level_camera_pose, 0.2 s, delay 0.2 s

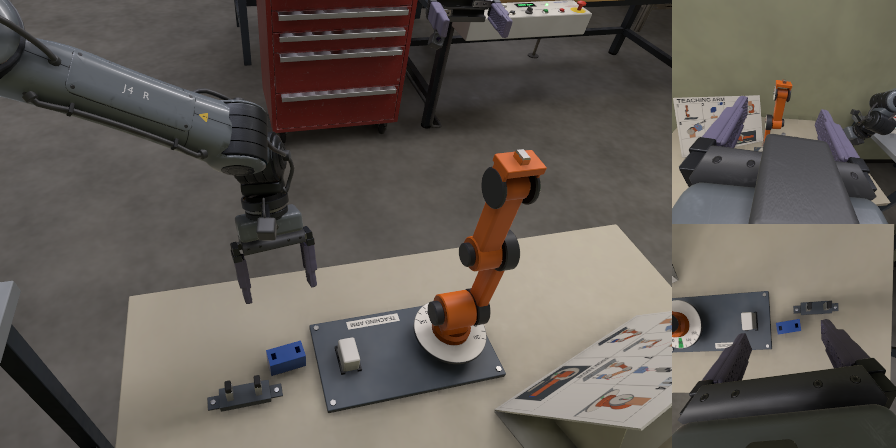R -61 609 450, 15 90 -41, -94 0 -34, 94. L 243 316 770, 8 0 -100, -100 0 -8, 94. Base. Camera 1558, 3 72 70, 100 -5 0
R485652363515590459406500466094 L561579442508500400400500492094 B500500500

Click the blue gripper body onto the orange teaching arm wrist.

R485660363 L561587442
